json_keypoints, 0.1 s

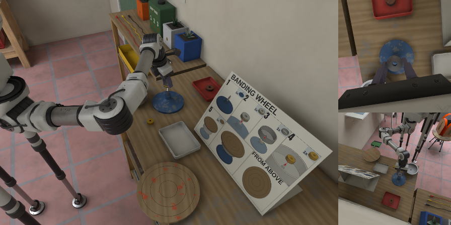R 769 240 128, 26 11 -96, 42 -91 1, 41. Base. Camera 680 -591 766, 8 70 -71, 99 -12 0
{"arm": {"points": [737.6, 226.6, 243.5, 756.4, 267.6, 128.2, 781.6, 212.6, 128.6]}, "base": [0.0, 0.0, 0.000]}

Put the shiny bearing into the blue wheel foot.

{"arm": {"points": [739.6, 225.4, 230.7, 765.6, 248.6, 115.4, 774.3, 229.5, 115.5]}, "base": [-0.2, 0.0, 0.000]}
